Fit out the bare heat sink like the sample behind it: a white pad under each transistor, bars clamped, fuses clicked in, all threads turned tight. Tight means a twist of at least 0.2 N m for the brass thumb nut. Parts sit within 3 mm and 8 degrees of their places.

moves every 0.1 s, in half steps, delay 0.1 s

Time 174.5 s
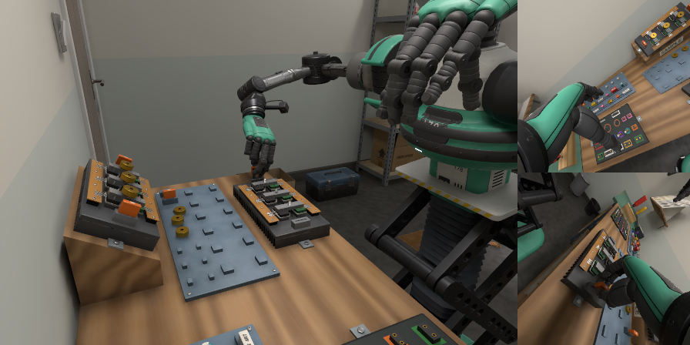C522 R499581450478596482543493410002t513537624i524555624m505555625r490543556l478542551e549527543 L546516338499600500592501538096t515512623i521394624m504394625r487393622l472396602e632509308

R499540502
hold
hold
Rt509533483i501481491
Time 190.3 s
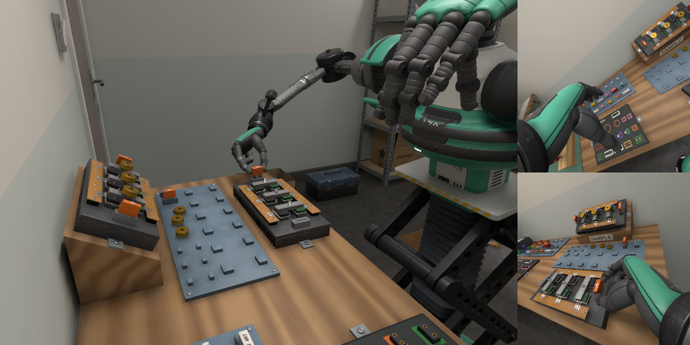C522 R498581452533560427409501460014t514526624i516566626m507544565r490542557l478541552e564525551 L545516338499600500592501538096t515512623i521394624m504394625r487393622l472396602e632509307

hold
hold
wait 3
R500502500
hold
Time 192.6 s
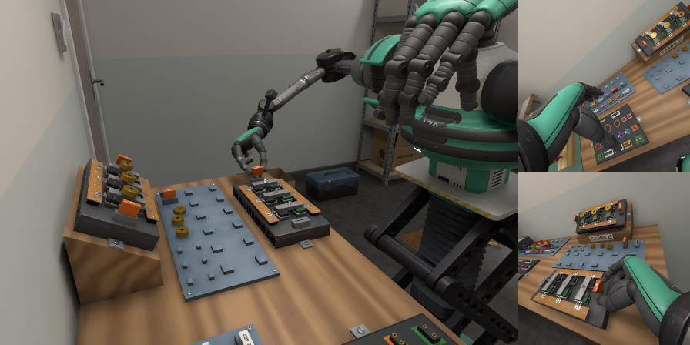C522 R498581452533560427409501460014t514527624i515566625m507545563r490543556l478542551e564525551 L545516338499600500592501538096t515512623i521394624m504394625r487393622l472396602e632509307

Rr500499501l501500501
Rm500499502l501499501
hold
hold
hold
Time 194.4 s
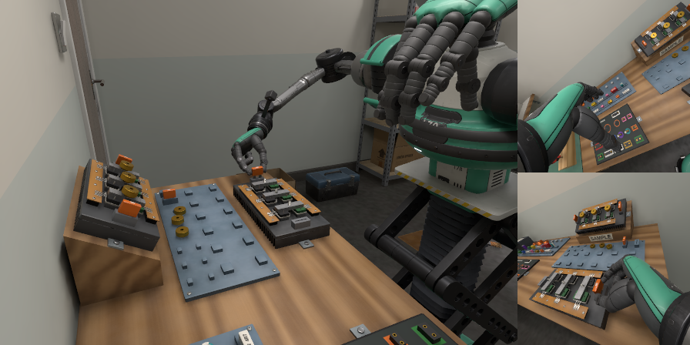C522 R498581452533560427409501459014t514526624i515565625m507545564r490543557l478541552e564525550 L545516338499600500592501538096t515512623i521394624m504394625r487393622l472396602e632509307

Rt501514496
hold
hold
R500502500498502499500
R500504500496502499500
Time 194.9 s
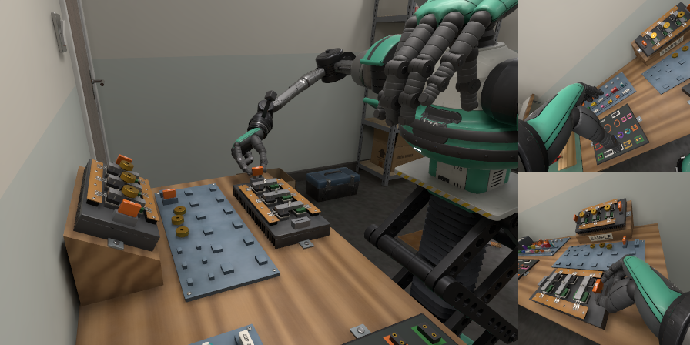C522 R498581452533560427409501459014t514526624i516565625m507545563r490543556l478542551e564525550 L545516338499600500592501538096t515512623i521394624m504394625r487393622l472396602e632509307

R500504500496500499500
hold
R500504500497500497500
hold
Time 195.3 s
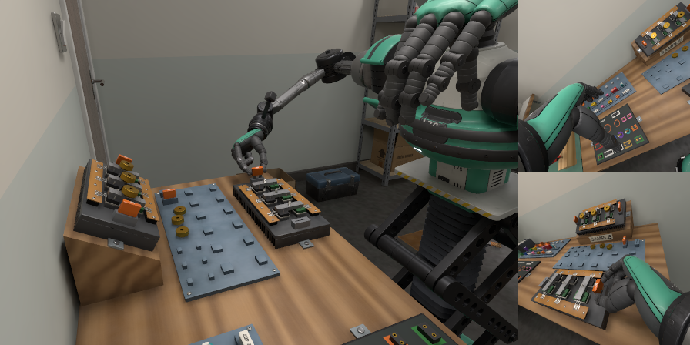C522 R498582452533558425409501460013t515526624i516565625m507545563r490543556l478542551e564525550 L545516338499600500592501538096t515512623i521394624m504394625r487393622l472396602e632509307

R500504500496500499500
R500504500496500499500
hold
R500504500497500497500
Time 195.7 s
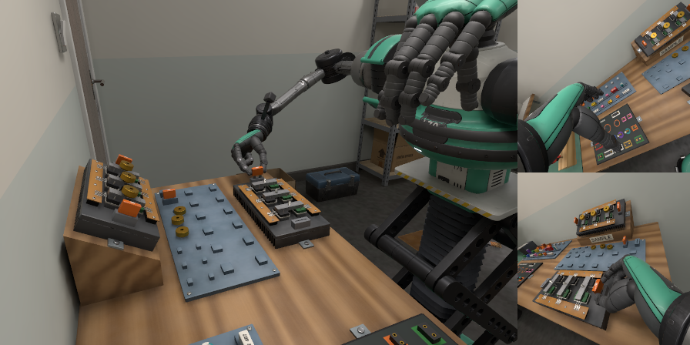C522 R498582452534555424409500460013t515526624i516565625m507545563r490543556l478542551e563525550 L545516338499600500592501538096t515512623i521394624m504394625r487393622l472396602e632509307

hold
R501504498497500500500
hold
hold
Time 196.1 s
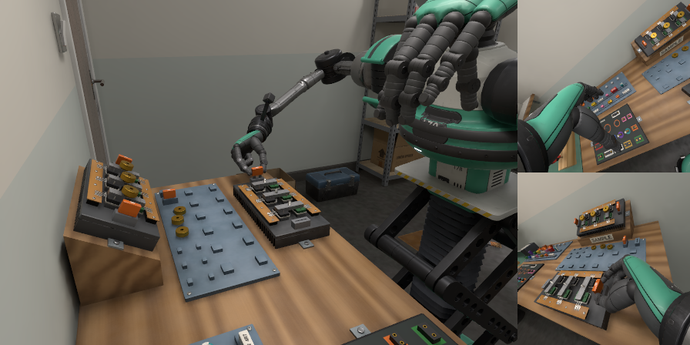C522 R498582452534553423409500460013t515527624i516565625m507545563r490543556l478542551e563526550 L545516338499600500592501538096t515512623i521394624m504394625r487393622l472396602e632509307

hold
hold
Rt499513497
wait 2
R500504500t500520494i503481493
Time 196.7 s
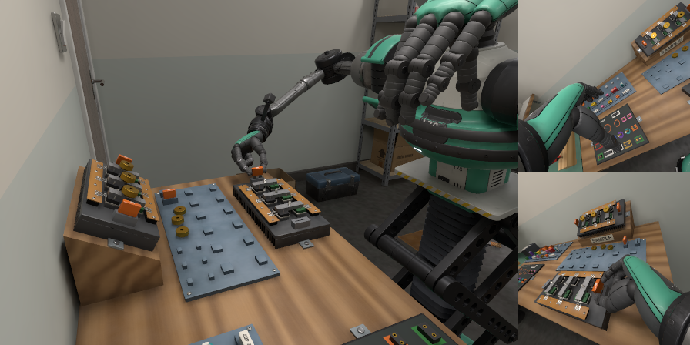C522 R498582452534553423409500460014t515526624i516565625m507545563r490543556l478542551e563526550 L545516338499600500592501538096t515512623i521394624m504394625r487393622l472396602e632509307

Rt500522494i503479493
R500506500t501523493
R500508500
hold
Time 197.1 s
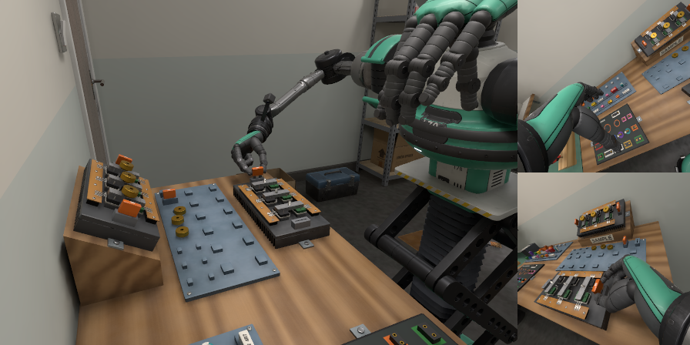C522 R498582452534553422409500460013t515527624i516564625m507545563r490543556l478542551e563526550 L545516338499600500592501538096t515512623i521394624m504394625r487393622l472396602e632509307

R500508500
hold
R501510498
hold
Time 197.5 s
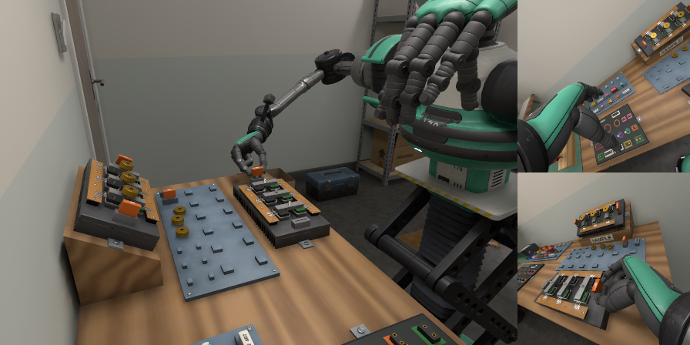C522 R498582452534553422409500459013t515527624i516565625m507545563r490543556l478542551e563526550 L545516338499600500592501538096t515512623i521394624m504394625r487393622l472396602e632509307

hold
hold
Lt505497501i500497499m500499500
Lt534476501i501487494m500492499r500497499
Lt557446489i503478488m500478495r499488496l498496497
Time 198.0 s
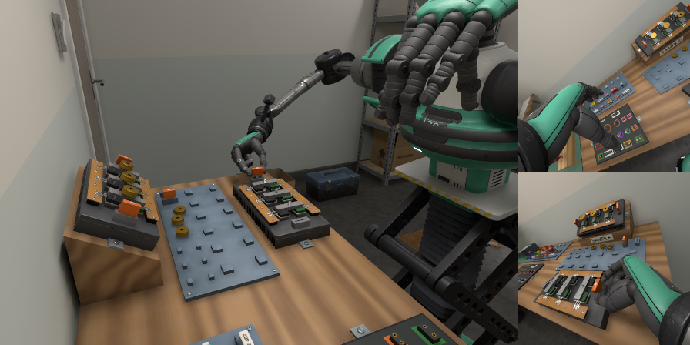C522 R498582452534553422409500459013t515527624i516565625m507545563r490543556l478542551e563526550 L545516338499600500592501538096t516511623i521394624m504394625r487393622l472396602e632509307

Lt553420469i505469477m500465486r497476488l494493495
Lt515412454i504475479m500468484r496473484l491487489
Lt485434462m500480487r497481487l490485486
Li501494493m501490491r498488490l494489489
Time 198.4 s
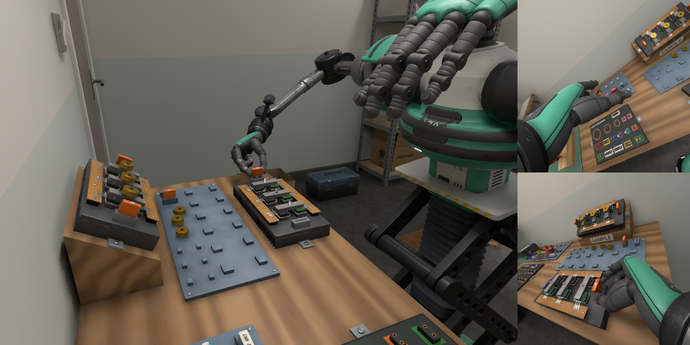C522 R498582452534553422409500459013t515527624i516565625m507545563r490543556l478542551e563526550 L545516338499600500592501538056t581433595i525365606m504359613r485370611l467391599e632509307

Lt487490496i499500500m500497496l497494494
Lt495505505i494521516m500521513r500506505l499498498
Lt494521512i491553525m499572517r502545519l501520511
Lt484534511i493577519m501599483r505588501l510561510
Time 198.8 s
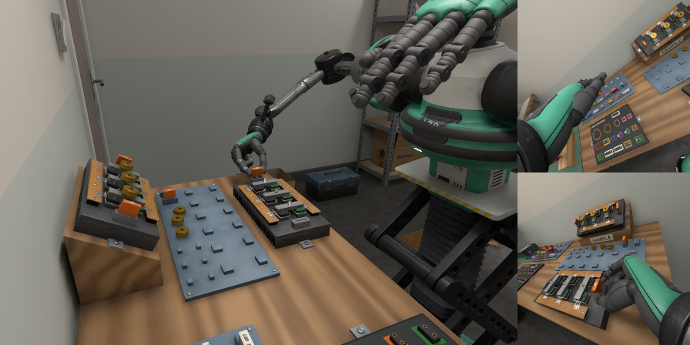C522 R498582452534553422409500459013t515527624i516565625m507545563r490543556l478542551e563526550 L545516338499600500592501538024t558400578i524367608m504355609r483360603l461381590e632509307

Lt472543502i498566505m503578453r506586463l515576481
Lt471538494r505552446l512555459
Lt480525493i501512497m501506479l508520462
Lt490509495i500502499m500501494l503502482
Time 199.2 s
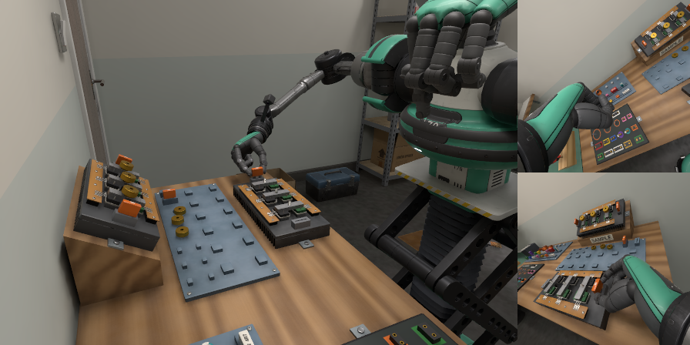C522 R498582452534553422409500459013t515527624i516565625m507545563r490543556l478542551e563526550 L545516338499600500592501538000t532444586i517450625m506456580r489458580l475460579e632509307

Lt493504496l501500494
Rt499520494i503480493 L494504510500504500500t496501497
R500506497t498519494i502481493 L487512528502508501500t499501498i499499500
R500504497t498518495i501482494 L476524556504516501500t499500498
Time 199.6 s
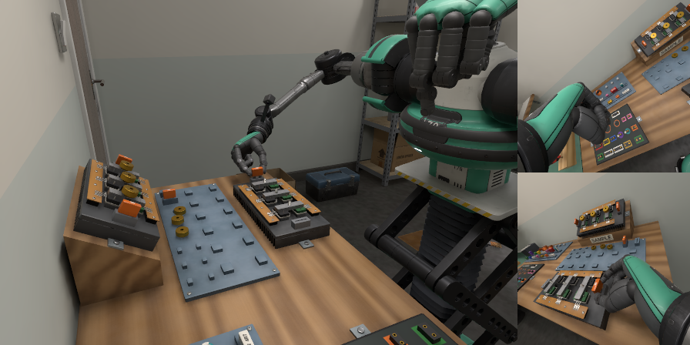C522 R498582452534553422409500459013t515527624i517565625m507545563r490543556l478542551e563526550 L545516338499600500593501537000t523456583i518453624m506457574r490460567l477462560e632509307

Ri501483494 L466536584506526505500i500498501
R500502500t501518495 L458544606506532505500t499499498i500498501
Rt501518495i503484495 L453548618508534506500t499499498e444492508
L449550622506536508500
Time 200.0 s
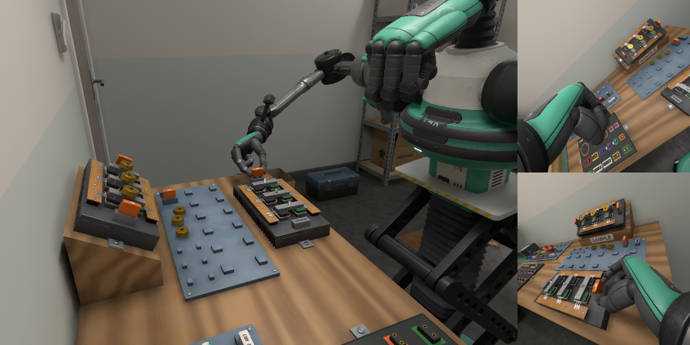C522 R498582452534553423409500459013t513526624i515564625m507545563r490543556l478542551e563526550 L539523354497600503598503522000t522457582i518453624m506457574r490460566l478462560e625509308

Rt501517495 L451552623508538509500
Rt501518495 L451550623508538509500t499500500
L451552623507536511500e416504526
L451552623507536511500e415508533
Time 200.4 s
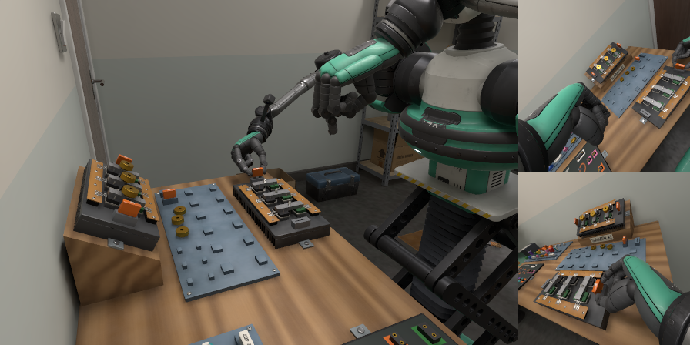C522 R498582452534553423409500459013t513526624i516564625m507545563r490543556l478542551e563526550 L526535383493599509599508492000t521456580i518452625m506457574r490460566l478462560e605508312

L451550623507536511500e412516539
L451552623505536512500e412522546
L451552623505536512500e414528553
L451552623505536512500e417530561
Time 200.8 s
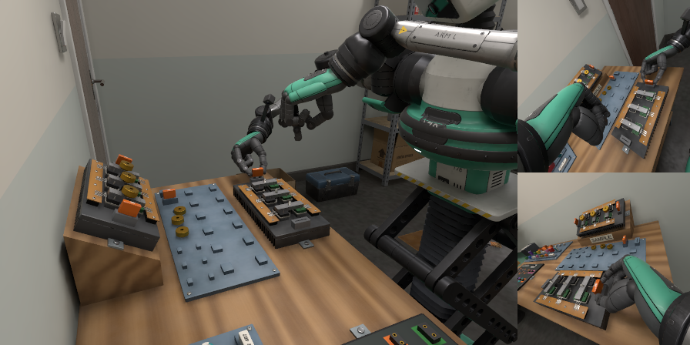C522 R498582452534553423409500460013t514526624i516564625m507545563r490543556l478542551e563526550 L517544406489598514594514470000t521456581i518452625m506457574r490460566l478462560e590511319

Rt502517495i501485495 L449552622506536515500e422532568
L452552616504532514500e429534571
L455552606502528513500e438536573
L462550588502520510500e452534567
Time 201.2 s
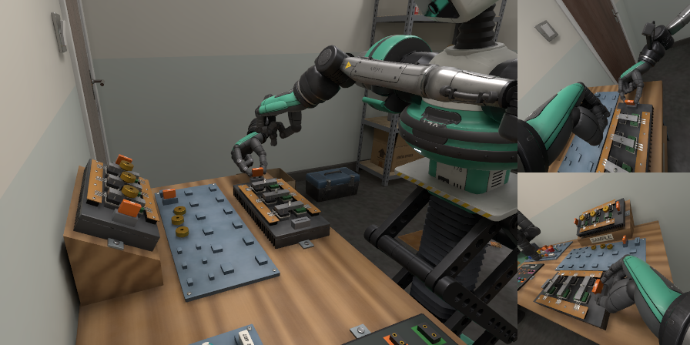C522 R498582452534553423409500459013t514526624i515564625m507545563r490543556l478542551e563526550 L507555431486597520583523448000t521456581i518452625m506457574r490460566l478462560e574517333

L469552565502510507500e466532553
L478544542
L485532524
L490516512
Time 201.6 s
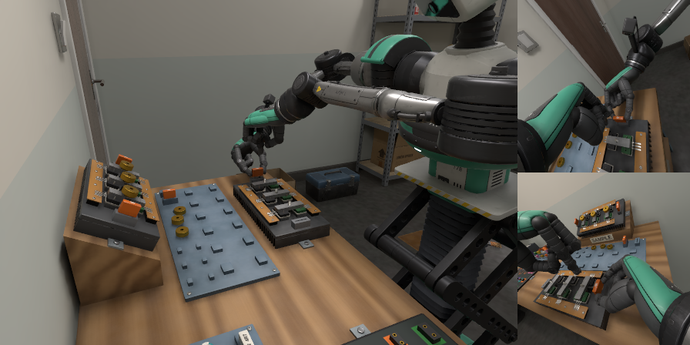C522 R498582452534553423409500459013t514526624i515564625m507545563r490543556l478542551e563526550 L500566446484596522576526441000t521456581i518452625m506457574r490460566l478462560e566523345

hold
hold
hold
hold
L500500500
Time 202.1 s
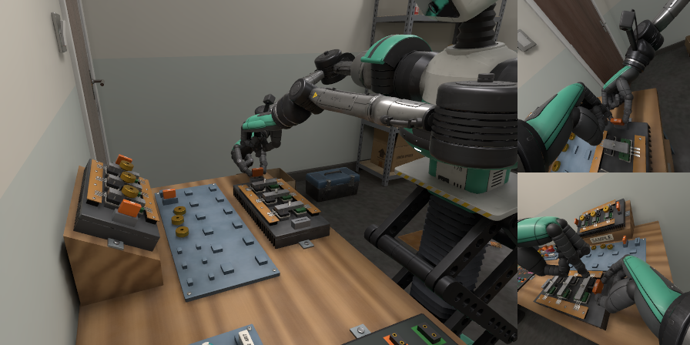C522 R498582452534553423409500459013t514526624i515564625m507545563r490543556l478542551e563526550 L499568448483596522576527441000t521456581i518452625m506457574r490460566l478462560e565524347

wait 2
L499506502
L497510503
L497516503
L499520502
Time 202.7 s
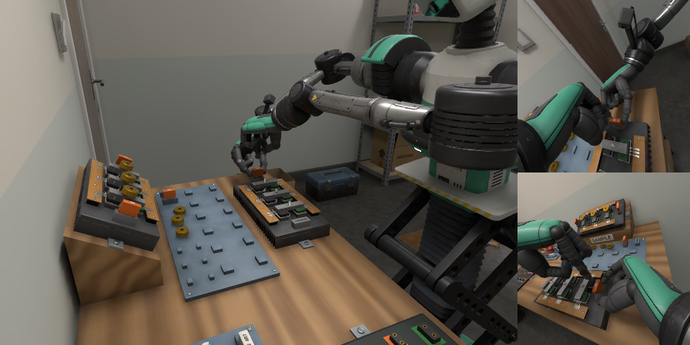C522 R498582452534553423409500459013t514526624i515564625m507545563r490543556l478542551e563526550 L499569448483596522576527441000t521456581i518452625m506457574r490460566l478462560e564525347

L499522502
L499520502
L500514500
L498510499
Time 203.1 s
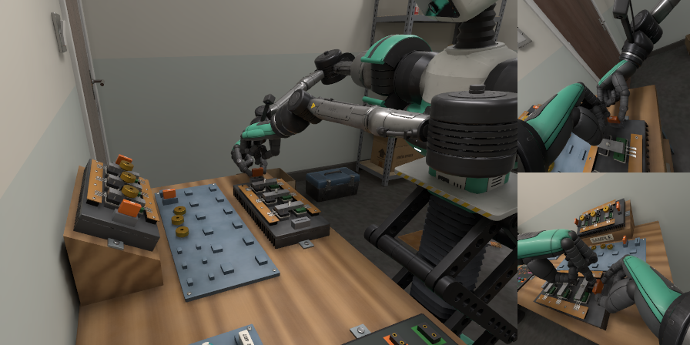C522 R498582452534553423409500459013t514526624i515564625m507545563r490543556l478542551e563526550 L499573449483596522576527441000t521456581i518452625m506457574r490460566l478462560e564528348

hold
hold
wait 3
L500502500
L500506500
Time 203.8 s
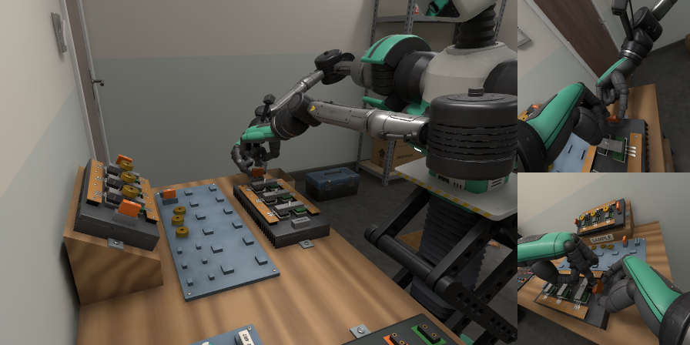C522 R498582452534553423409500459013t514526624i515564625m507545563r490543556l478542551e563526550 L499574449483596522576527441000t521456581i518452625m506457574r490460566l478462560e564529348

L500508500
Rt502513497i502489497 L500508500
Rt501505499i501496499 L500506500
Rt500499500i500501500 L500508500
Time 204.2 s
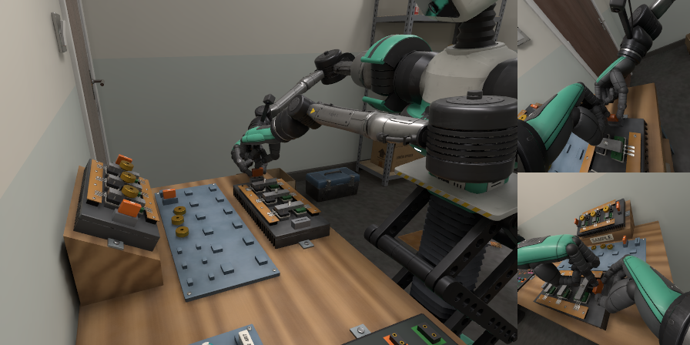C522 R498582452534553423409500459014t514526624i515565625m507545563r490543556l478542551e563526550 L499575449483596522576527441000t521456581i518452625m506457574r490460566l478462560e564529348

Rt500499500 L501510498
Rt500498500i500501500 L501514498
Rt500498500i500502500 L500516497
Rt500497500i500502500 L500520497i500502499
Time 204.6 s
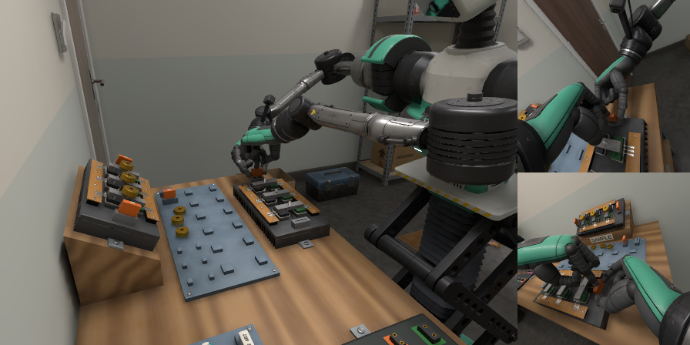C522 R498583452534553423409500460017t514524624i515567625m507545563r490543556l478542551e563526550 L499576449482596523576528441000t521456581i517450625m506457574r490460566l478462560e564530348

Rt500498500i500502500 L500522497i500503499
R498500499t500499500 L500524497
Rt500501500 Li501507498
Ri500499500 Li500506498
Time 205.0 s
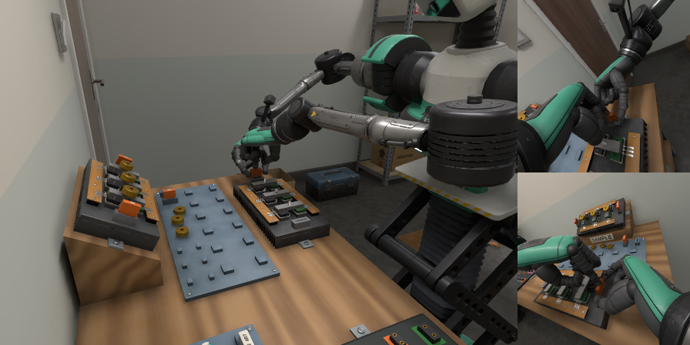C522 R498583452534553423409500460020t513522624i515570625m507545563r490543556l478542551e563526550 L499576449482596523576529441000t521456581i516447626m506457574r490460566l478462560e564531348

Li501507498
Li501507498
Li501507498
Li501508497
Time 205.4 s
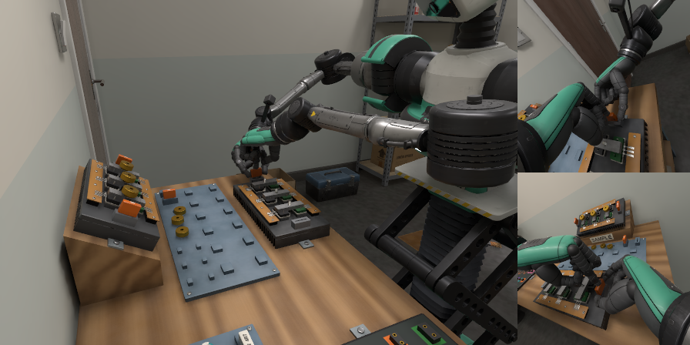C522 R498583452534553423409500460019t514523624i515569625m507545563r490543556l478542551e563526550 L498576449482596523576529441000t521456581i517449625m506457574r490460566l478462560e564531348

hold
Ri500501500m500500501r500500501l500500501
Rt501499500i500502500m500499505r500498503l501498503 Li501506498
R497500500m500498507r500499503l501497504
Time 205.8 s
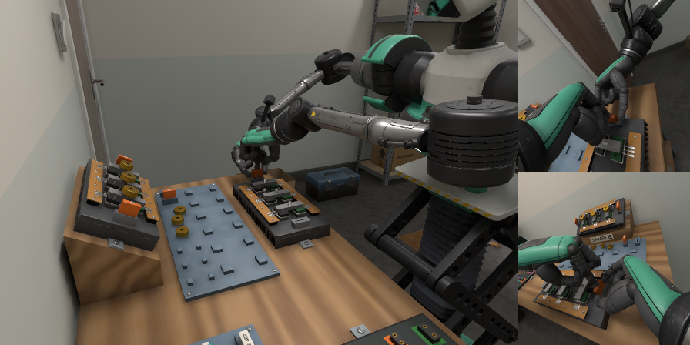C522 R498583452534553423409500460019t514523624i515569625m507545564r490543557l478542552e563526550 L498576449482596523576529441000t521456581i517454624m506457574r490460566l478462560e564531348

Rm500499507r500498506l501497504
Ri500501500m499500506r500500504l500499505 Li500504499
Rr500500504l500501503
Rm500500502r500500502l500501503 Li500503499
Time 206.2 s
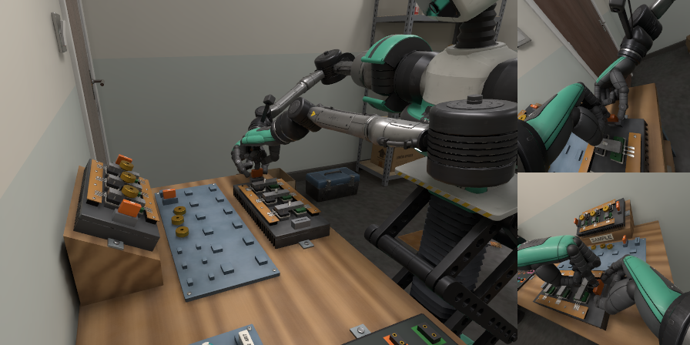C522 R498583452534553423409500460020t514522624i515571625m506543572r490541563l478538557e563526550 L498576449482596523576529441000t521456581i517453624m506457574r490460566l478462560e564531348

Rm500500502r500500502 L501524498i500504498
L501528498i500503499
Rr500499501 L501530496
R497502500r500499501 L501532496
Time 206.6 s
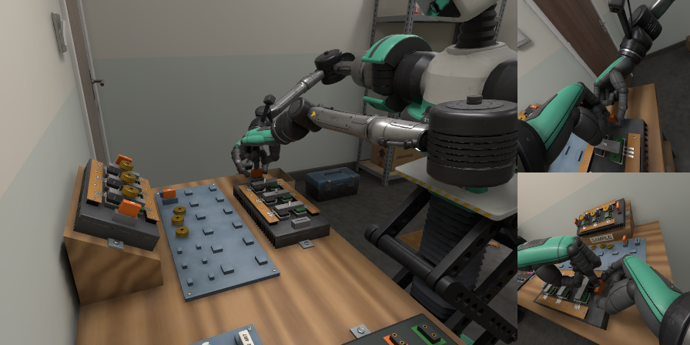C522 R498583452534553423409500460020t514522624i515572625m506543574r490541565l478539559e563526550 L498576449482595523576529441000t521456581i517450625m506457574r490460566l478462560e564531348

L503530497
Li501508497
hold
Li502510496
Li501509497
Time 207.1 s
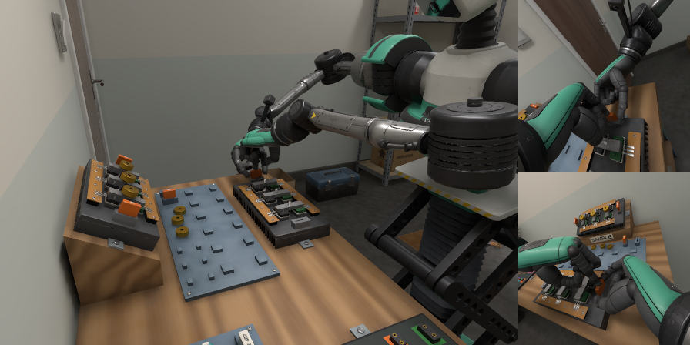C522 R498583452534553423409500460020t514522624i515572625m506543574r490540566l478539559e563526550 L498577449481595523576529441000t521456581i517448626m506457574r490460566l478462560e565531348

Li502512495
hold
L501524498i502510496
L501512498i502509496e497492503
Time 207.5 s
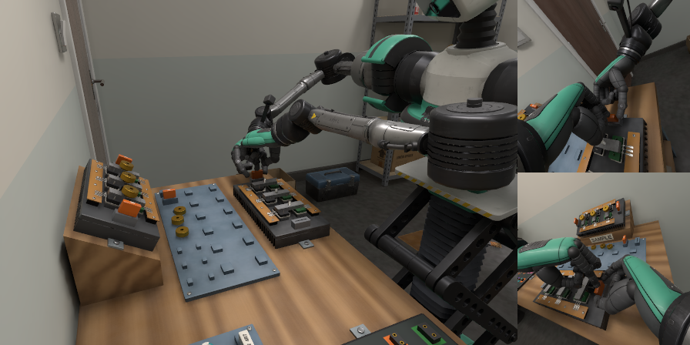C522 R498583452534553423409500460020t514522624i515572625m506543574r490540566l478539559e563526550 L498577449481595523576529441000t521456581i517452624m506457574r490460566l478462560e565532348

L503502497i501508497
L501494498i501508497
L501482498i501505498
L501474498i500499501
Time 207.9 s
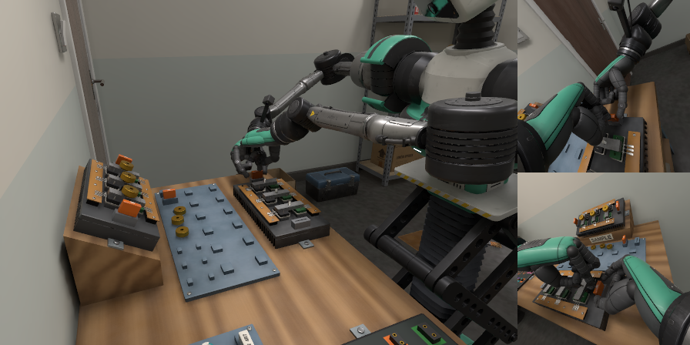C522 R498583452534553423409500460020t514522624i515572625m506543574r490540566l478539559e563526550 L498576449483596522576527441000t521456581i518459622m506457574r490460566l478462560e564530348

L501478498i499497501
Li499496502
Li499496502
Li499495502
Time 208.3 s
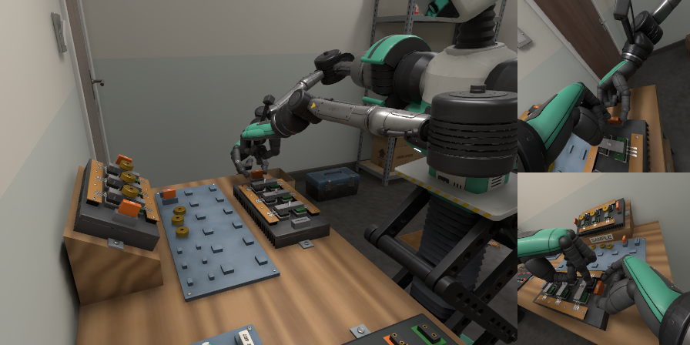C522 R498583452534553423409500460020t514522624i515572625m506543574r490540566l478539559e563526550 L499573448483596522576527441000t521456581i518455624m506457574r490460566l478462560e564528348

hold
L502500501
hold
L500488500
L500468500
R501500498 L505440488500498500500e505464488
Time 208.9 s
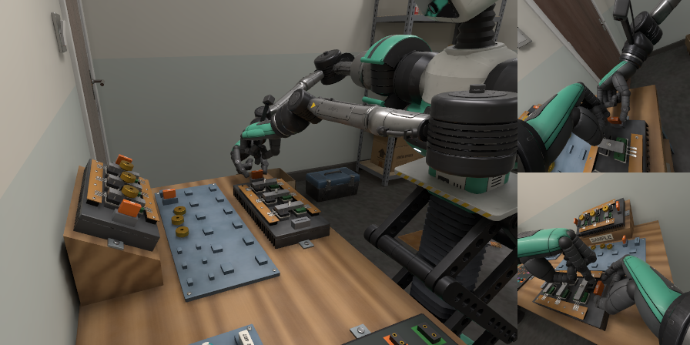C522 R498583452534553423409500460020t514522624i515572625m506543574r490540566l478539559e563526550 L499572449483596522576527441000t521456581i517452625m506457574r490460566l478462560e564527348

R504498495 L513416469500494497500e513448475
R507498495t501504501i500495500 L523412441500486494500e529448454
L536432410498476490500e544456435
Ri500495500 L546452390498470487500e557468423
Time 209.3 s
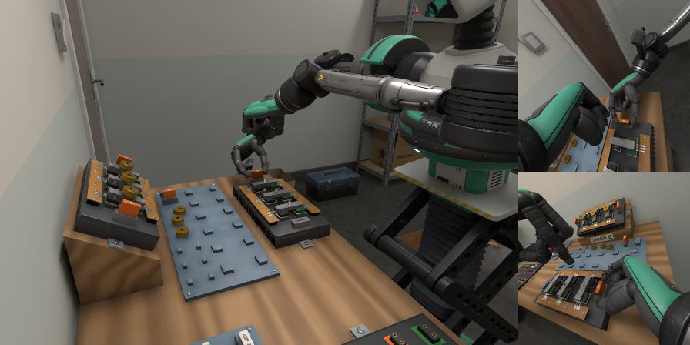C522 R498583452534553423409500460019t515523624i515571626m506543574r490540566l478539559e563526550 L501557442483596521579526445000t521456581i517452625m506457574r490460566l478462560e567518342

Rt500505500i500495500 L548460381498468487500e567476421
R498498499t500505499i500495499m500501500 L548460381496470489500e572472430
Rt501511497i501490497m500500497r500500498l501500498 L547460382496470489500
Rt501518495i502485495r500500497 L548460381495468488500
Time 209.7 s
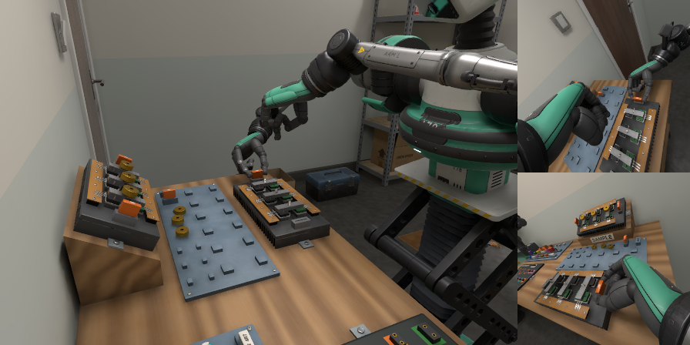C522 R498583451534553423409500460015t515525625i515567626m506543574r490540566l478539559e563526550 L511547419486598517591519464000t521456581i517452625m506457574r490460566l478462560e581512327

Rt502518494i502485495m500500497l501500497 L548460381495468488500
Rt502519494i503484495m500500497r500500497 L548460381493468489500e585482452
R500498500t502519495m500500497r500500497l501500498 L547462382495468490500e589488460
R499496502t502518495m500500497l500500498 L547460382495468490500e587490469
